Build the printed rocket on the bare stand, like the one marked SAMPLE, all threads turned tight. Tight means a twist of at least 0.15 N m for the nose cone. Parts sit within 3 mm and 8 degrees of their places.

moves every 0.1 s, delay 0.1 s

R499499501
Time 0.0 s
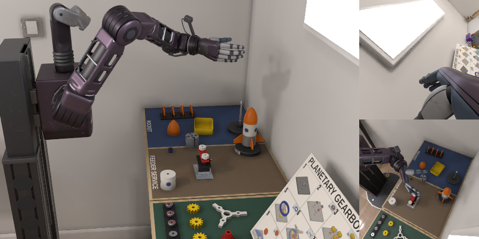C526 R546598599596501528528503404080t513490603i518589604m503590605r489590602l476588586e461574561

hold
Ri501500500r500491501l500498501
Rm501500500r500464495l502480506
R499500501i502500500m502500500r502446473l505455497
Rr502455456l506448474
Rl504465460
hold
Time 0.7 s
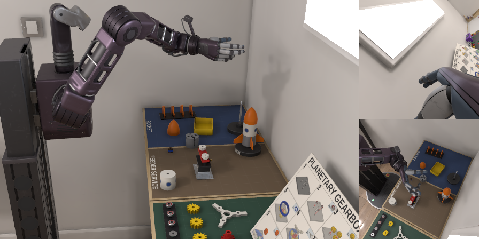C526 R546598599596501528528503404080t513490603i519589604m505590605r490544589l479556590e461574561

Rl500499486
Rt500501500i500499500m500499500r500501495l500501495
R500504501501499501500t500505501i500495501m500495500
R501511502504498504500
R502523502509497508500t500505501m500499500
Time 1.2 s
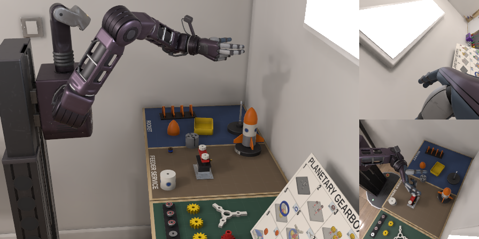C526 R546598599596501529529504404080t513491604i520587605m505588605r491534556l482533551e461574561

R503535502514496512500t500501500m500498500
R502548503518495516500
R499557505523495520500e520517481
R495563507526496524500e520520479
R490564509529497525500e521522478
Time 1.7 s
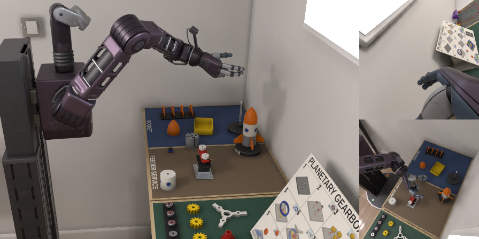C526 R547614600593511536531528409077t513495604i520584605m505584605r491534555l482533550e468580554

R484563511530499526500e523529475
R480561513530501527500e526536472
R475558515531503529500
R472552516531505529500
R469547518531507529500
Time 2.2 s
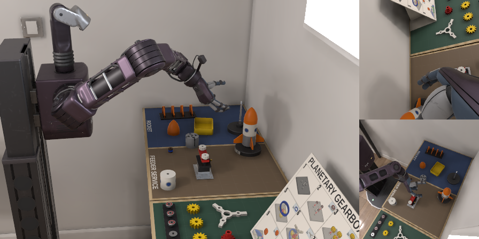C526 R540647605582530548506580441077t513494604i520584605m505584605r491534555l482533550e480594543

R467542519530508529500
R465536520529510530500e510528485
R465530520527512530500e508526487
R465524520526513530500e507525489
R466520520526514531500
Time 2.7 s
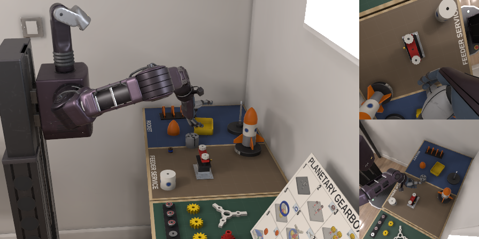C526 R524667614573542554457589488077t513494604i520584605m505584605r491534555l482533550e486608535

R468514520525515531500
R470511521524517532500
R472507521522517532500
R475503520521518532500
R479499519521518532500
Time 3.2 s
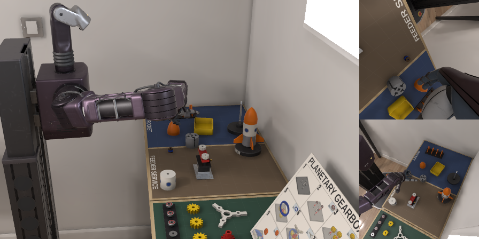C526 R509675624562555556422551536077t513494604i520584605m505584605r491534555l482533550e488621530

R482498518520519532500
R485496516519519532500
R488495516518520533500
R492493515517520534500
R496494514516520533500
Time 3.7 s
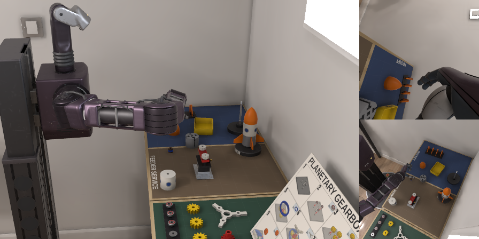C526 R501674631549565558425497566077t513494604i520584605m505584605r491534555l482533550e489630528

R499494512516521533500
R502495511516522533500
R506496509515522533500
R509498507514522533500
R511501505513522534500
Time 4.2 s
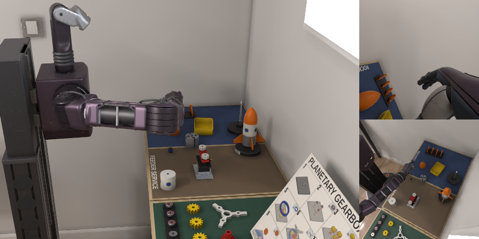C526 R500672637531572563468446578077t513494604i520584605m505584605r491534555l482533550e490630530

R513503504513523534500
R515506502512524533500
R516509500512524532500
R516512498511525532500
R517516496511525532500
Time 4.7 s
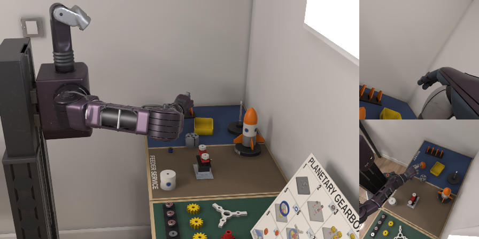C526 R506673639515570569534430563077t513494604i520584605m505584605r491534555l482533550e491636531

R516520494510526532500e502515505
R515524492509526532500
R512528491508527531500
R510531489507528531500
R507532488506527529500
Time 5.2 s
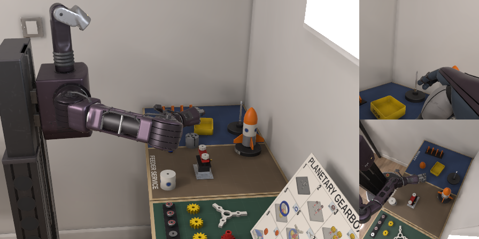C526 R514683635510563577589460522077t513494604i520584605m505584605r491534555l482533550e492645533

R504530488504524525500e497527504
R501524491503519519500e496526503
R500518493502514513500e496521502
R499510496501508508500
R499505499500504503500
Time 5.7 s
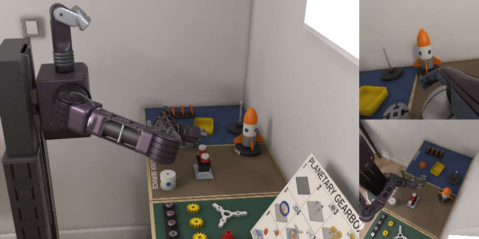C526 R517696630513562577599495487077t513494604i520584605m505584605r491534555l482533550e490657535

hold
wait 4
R499499501
hold
R498499501
hold
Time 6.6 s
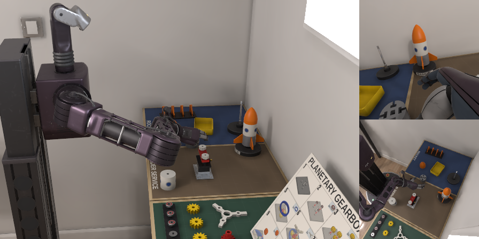C526 R517698630515562577598500481077t513494604i520584605m505584605r491534555l482533550e490658535

hold
R499500502
R498505506e499509504
R496510511e498518508
R496515516500500501500e498521514
R497517520e500518518
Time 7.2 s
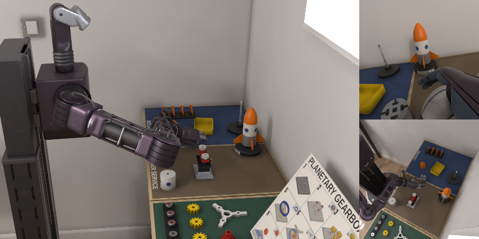C526 R516699631515563577598500482077t513494604i520584605m505584605r491534555l482533550e490661537

R499517521e501514520
R500516521e501512520
R502512517e501508517
R501509513
R501505507
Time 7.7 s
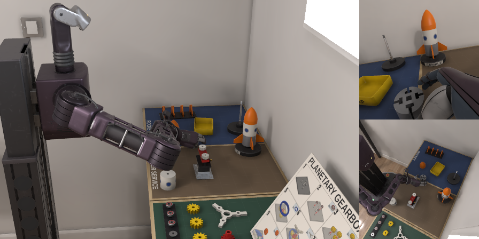C526 R516707641514563577598501482077t513494604i520584605m505584605r491534555l482533550e490668546

hold
R500499501
hold
hold
Rt500507500i500495500m500495500
hold
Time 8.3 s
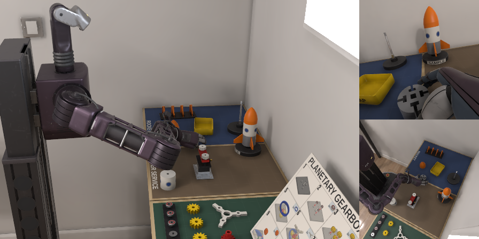C526 R516708642514563577598500482077t513495604i520584605m505584605r491534555l482533550e490669547

Ri500495500m500495500
Rt500506500i500495500m500495500
Rt500507500i500495500m500495500
Rt500507500i500495500m500495500
Rt500506500i500495500m500495500
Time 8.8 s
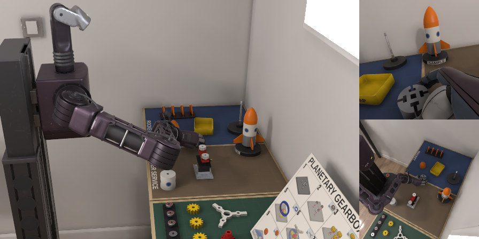C526 R516708642514563577598500482059t513504604i520576605m505576605r491534555l482533550e490669547

Rt500505500i500495500m500495500
Rt500505500i500495500m500495500
Rt500501500i500495500m500495500
Rt500508500i500497500m500497500
Rt501525496i499489499m500490498r500500498l501500498
Rt503540488i499482497m500483495
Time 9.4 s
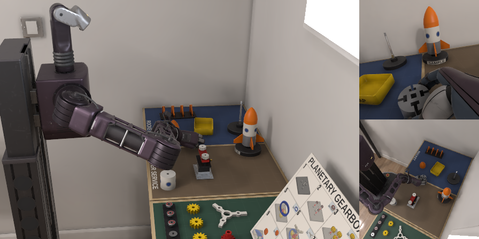C526 R516708642514563577598500482048t513509604i520569605m505570605r491534555l482533550e490669547

Rt504543484i498479496m500480494r500500497
R499498501t504543483i498477495m499478493l501500498
R499493501m499477493r500500498
R499490501r500500498l500500498
R499490500r500500498l500500498
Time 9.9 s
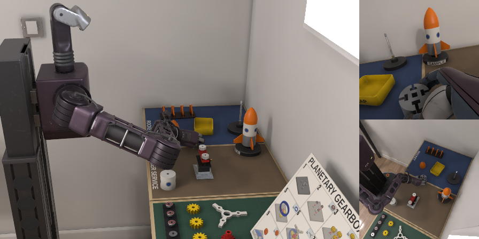C526 R516707642514563577598500482044t513513605i519569605m504570605r492534552l483533547e490668547

R499493500
Rr500500498l500500498
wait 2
Rr500501498l500501499
R499497501
R499493501e501492500
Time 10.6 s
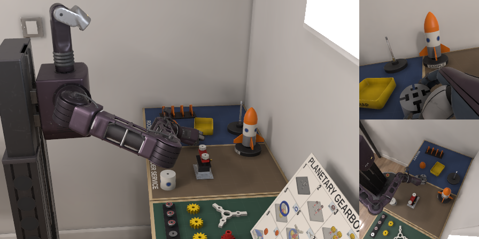C526 R516704642514563577598500482044t513513605i519569605m504570605r492534549l482533544e491667547

R499488501e500486500
R499483501e500481500
R499479501e500479500
R499475501e501476499
R499470501e501474499
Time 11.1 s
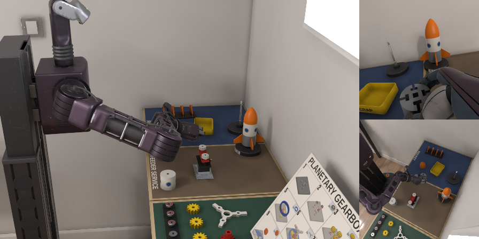C526 R516698642514563577598501482044t513513605i519569605m504570605r492535548l482534544e491660547

R499472500e500475499
R499474500e500475499
R499477501e500476500
R499476501e500476500
R499476501e500476500
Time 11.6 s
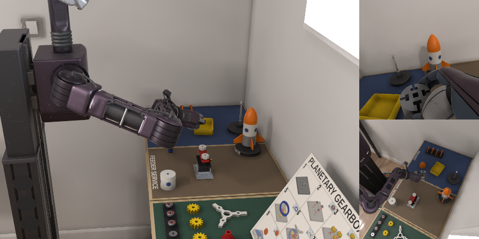C526 R516685642514563577598500481044t513513605i519569605m504570605r492535548l482534544e491648547

R499475501e500475500
R499474501e500475500
R499474501e500475500
R499476501e500476500
R499476501e500476500
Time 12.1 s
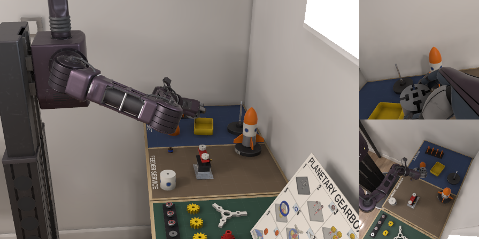C526 R516673642514563577598500482044t513513605i519569605m504570605r492535548l482534544e491636547

R499476501e500476500
R499476501e500476500
R499475501e500476500
R499475501e500476499
R499476501e500476499
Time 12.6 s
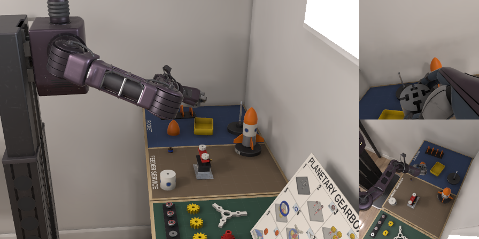C526 R516663642514563577598500482044t513513605i519569605m504570605r492535548l482534544e491625547

R499477501e500476500
R499476501e500476500
R499476501e500476500
R499476501e500476499
R499476500e500476499
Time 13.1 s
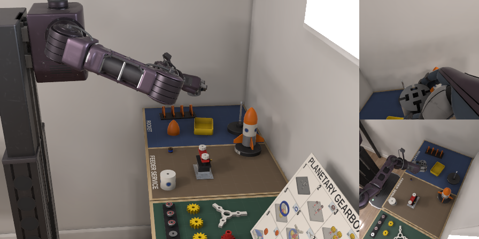C526 R516652642514563577598500482044t513513605i519569605m504570605r492535548l482534544e491613547

R499476501e500477499
R498479501e500478500
R498482501e499480500
R499487501e499484500
R499492501t503542483r500501499l500501499
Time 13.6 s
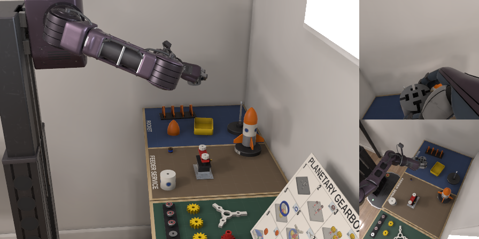C526 R516640642514563577598500482044t513513605i519569605m504570605r492535548l482534544e491602547

hold
hold
hold
hold
hold
B504504502
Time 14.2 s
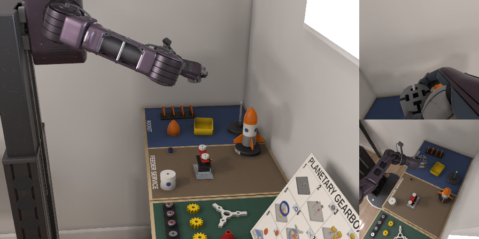C526 R516638642514563577598501482044t512513605i520569605m504570605r492535547l482535543e491600547

B512511506
B521520512
B530529517
B537536521
B544542524
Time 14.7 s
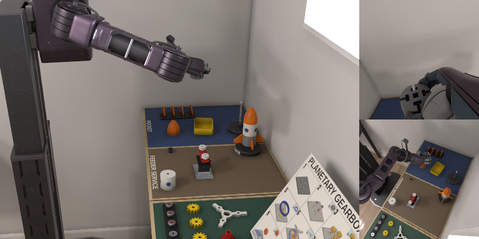C526 R519638650513562577599500484044t512513605i520569605m504570605r492535547l482535543e499600559

B546545526
B548548527
B548548527
B547545526
B543542525
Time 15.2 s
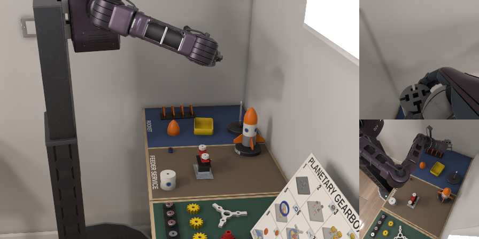C526 R535638692505563578600501494044t512513605i520569605m504570605r492535547l482535543e521600595

B537537522
B531530518
B522521512
B514513507
hold
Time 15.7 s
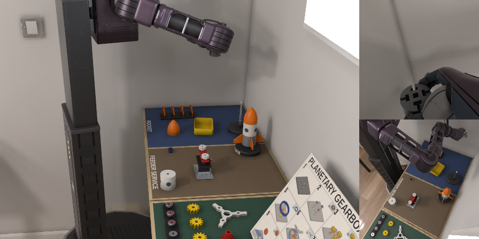C526 R542638723499563578600500501044t512513605i520569605m504570605r492535547l482535543e536600624

hold
hold
hold
hold
hold
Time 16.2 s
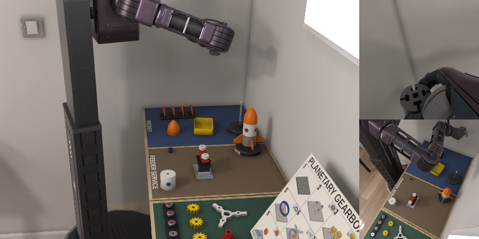C526 R542638724499562578600500501044t512513605i520569605m504570605r492535547l482535543e536600626

hold
hold
R502505492500502500500
R507511484500505500500
R513519472500508500500e491519475
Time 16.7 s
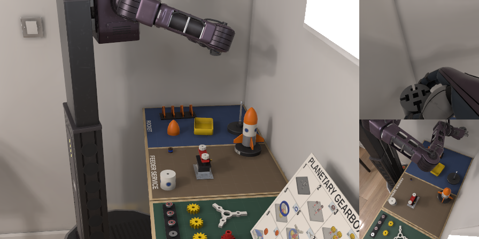C526 R543639724499563578600500500044t512513605i520569605m504570605r492535547l482535543e536600626

R517524464500510500500e487524469
R520529457500512500500e481529463
R521530455500513500500e480525465
R521531454500514500500e477524466
R522531454500514499500e478520469
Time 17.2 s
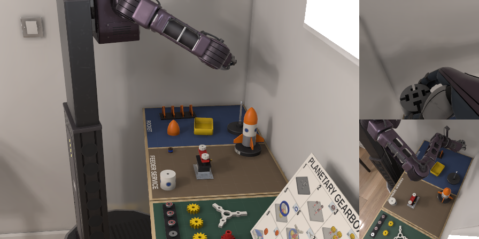C526 R552650706512563577599501484044t512513605i520569605m504570605r492535547l482535543e530611611

R522532454500514499500e476520471
R522531455500513500500e475519474
R519528459500512500500e474519479
R517524464500511500500e476517484
R512518474500508500500e483512490
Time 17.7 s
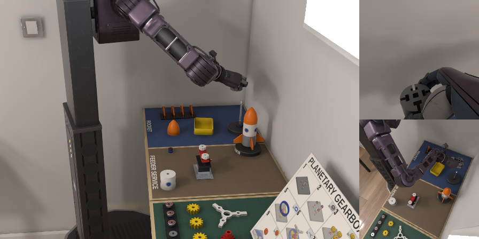C526 R562664686527562573594501465044t512513605i520569605m504570605r492535547l482535543e518620598

R508512483500506500500e488509494
R504506492
hold
hold
hold
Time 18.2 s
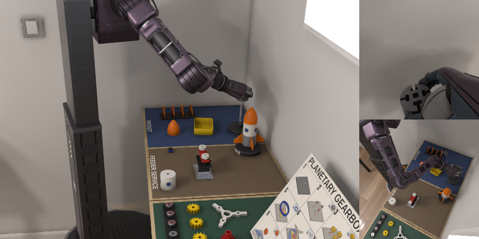C526 R568671676535562570589501455044t512513605i520569605m504570605r492535547l482535543e513624595

R498503504496500500500
R497507506494500501500
R497509505495500502500
R498508503
R500507501499500500500
R499507501
